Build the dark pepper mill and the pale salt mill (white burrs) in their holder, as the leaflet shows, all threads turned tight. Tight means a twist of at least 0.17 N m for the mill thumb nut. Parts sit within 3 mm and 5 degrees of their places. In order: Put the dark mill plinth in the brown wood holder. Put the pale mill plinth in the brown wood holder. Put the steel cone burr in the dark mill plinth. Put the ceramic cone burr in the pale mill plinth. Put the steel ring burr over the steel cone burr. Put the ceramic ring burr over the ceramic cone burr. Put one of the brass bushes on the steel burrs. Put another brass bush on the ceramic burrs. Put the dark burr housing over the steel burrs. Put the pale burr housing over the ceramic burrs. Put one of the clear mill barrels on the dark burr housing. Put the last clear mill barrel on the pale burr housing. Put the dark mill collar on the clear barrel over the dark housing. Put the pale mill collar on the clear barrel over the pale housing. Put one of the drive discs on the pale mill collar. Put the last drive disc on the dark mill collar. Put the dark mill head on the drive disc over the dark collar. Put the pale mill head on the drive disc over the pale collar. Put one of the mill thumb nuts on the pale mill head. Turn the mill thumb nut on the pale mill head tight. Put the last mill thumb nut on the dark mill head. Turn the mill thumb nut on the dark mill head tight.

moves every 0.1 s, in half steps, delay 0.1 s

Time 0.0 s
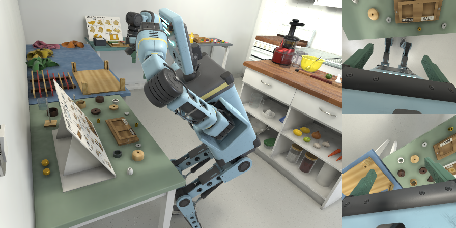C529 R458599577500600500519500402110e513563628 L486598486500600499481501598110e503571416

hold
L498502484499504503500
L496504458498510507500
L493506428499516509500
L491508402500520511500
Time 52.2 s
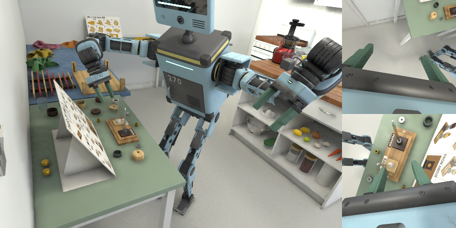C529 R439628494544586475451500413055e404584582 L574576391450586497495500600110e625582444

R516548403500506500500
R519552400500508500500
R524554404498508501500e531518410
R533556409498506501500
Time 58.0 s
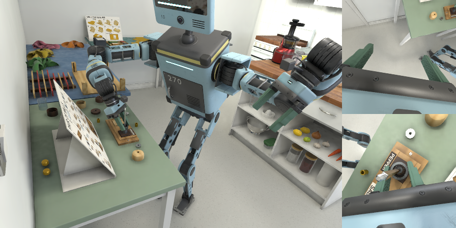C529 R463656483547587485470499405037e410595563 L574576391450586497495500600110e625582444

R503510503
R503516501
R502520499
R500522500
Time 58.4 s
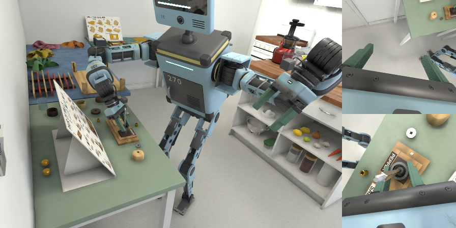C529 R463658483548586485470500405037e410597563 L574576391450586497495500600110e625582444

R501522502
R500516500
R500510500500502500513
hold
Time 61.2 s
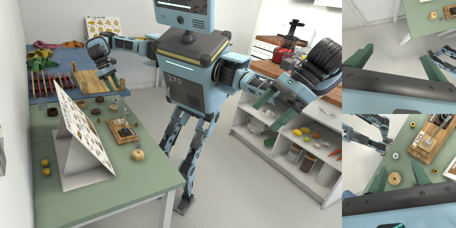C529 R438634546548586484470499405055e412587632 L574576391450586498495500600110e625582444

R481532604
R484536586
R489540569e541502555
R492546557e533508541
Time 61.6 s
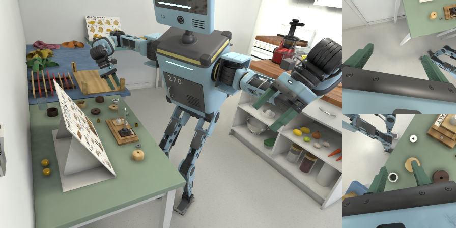C529 R435642565548587484470499405055e423587649 L574576391450586497495500600110e625582444

R492554544
R494558533
R496560523502500499500
R498554512
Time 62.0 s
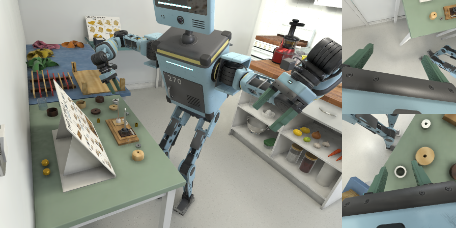C529 R433654573548587485470500405055e427588653 L574576391450586497495500600110e625582444

R500532504
hold
hold
hold
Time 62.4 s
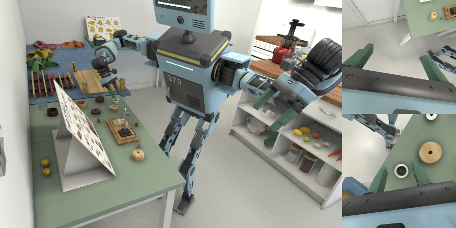C529 R433658573548587485470500405055e427588653 L574576391450586497495500600110e625582444

R497520499
R496542500
R496548501
R498542501
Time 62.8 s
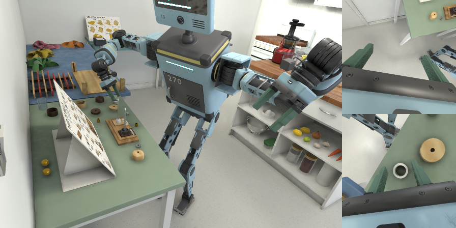C529 R433665573548586485470500405055e425588651 L574576391450586497495500600110e625582444

R498528501
R500514500
hold
hold
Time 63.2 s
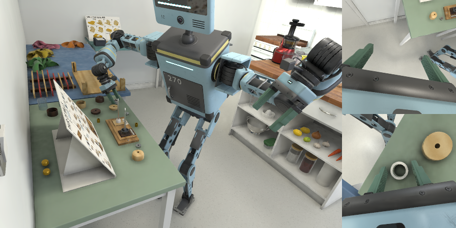C529 R433669573548587485470500405055e424589649 L574576391450586497495500600110e625582444

R500500500500500500460
R500500500500500500460
R500500500500500500460
R500500500500500500462
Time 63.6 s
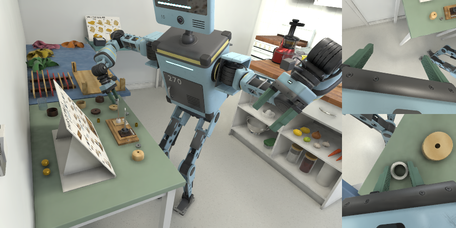C529 R433669573548587485470500405038e424589649 L574576391450586497495500600110e625582444

hold
hold
R502476488
R506452472
R514436447
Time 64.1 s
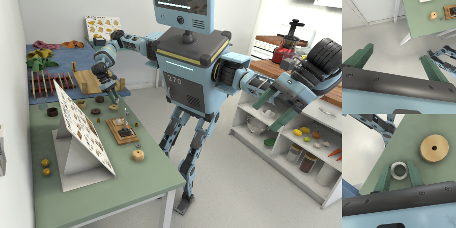C529 R433664571548587485470500405037e423588649 L574576391450586497495500600110e625582444

R520432425
R524428409
R527430399500500500500
R527430395
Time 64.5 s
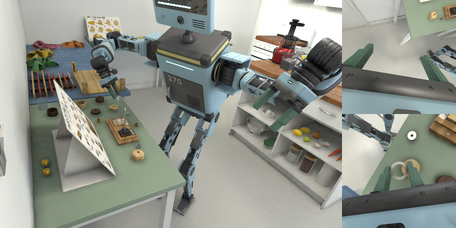C529 R438649552548587485470500405037e415589637 L574576391450586497495500600110e625582444

R528432392e451486397
R528432392
R526432393499500503500
R527432395
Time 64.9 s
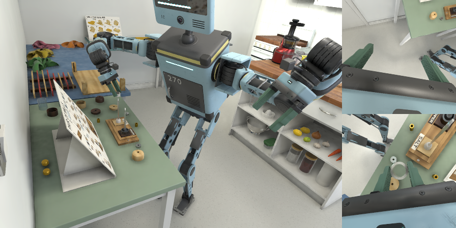C529 R445634529548587485470500405037e405585613 L574576391450586497495500600110e625582444

R527436399
R523446411
R519464428e499476427
R513494452
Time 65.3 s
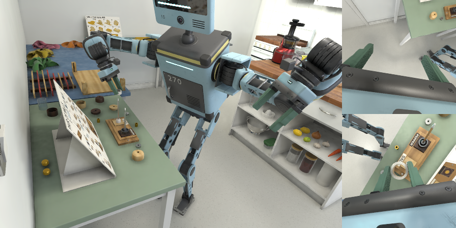C529 R450622510548587485471500404037e404580593 L574577391450586497495500600110e625582444

R509526473
R503566490
R501596497
R500612500
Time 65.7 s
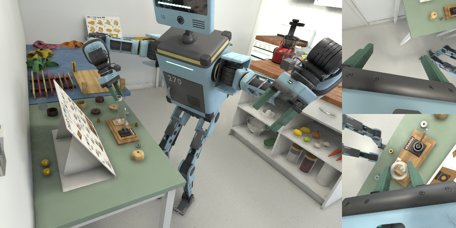C529 R451634506548587485470500405037e404585589 L574576391450586497495500600110e625582444

R501614502e500542496
R501594502e502530493
R501566502
R498534501
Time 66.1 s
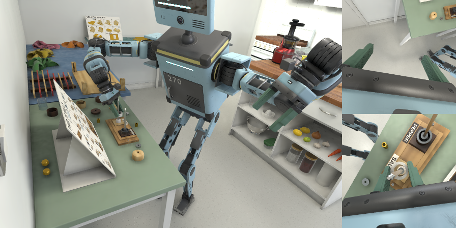C529 R451654506548587485470500404037e404593587 L574576391450586497495500600110e625582444

R498512501
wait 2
R500502500
R498506501
R498514501
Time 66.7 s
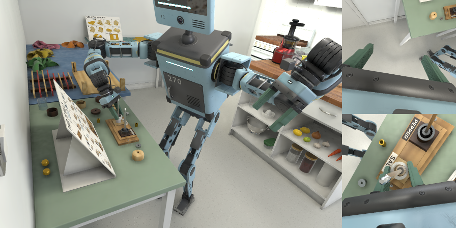C529 R451656506547587485470500405037e404594587 L574576391450586497495500600110e625582444

R498520501
R500522500
R502520499
R502516499
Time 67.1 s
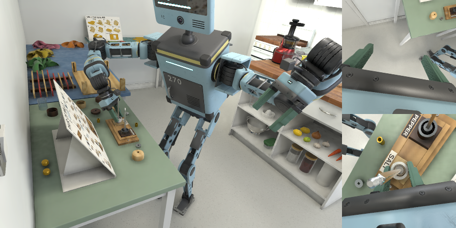C529 R451661506548587485470500405037e404596587 L574576391450586497495500600110e625582444

R500510500500500500513
hold
hold
hold
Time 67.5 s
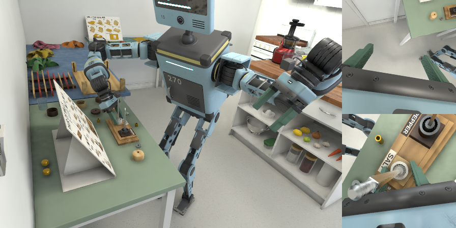C529 R451662506548587485470500405050e404596587 L574576391450586497495500600110e625582444

hold
hold
R478490504
R457480511500504500500
R447478512500520500500
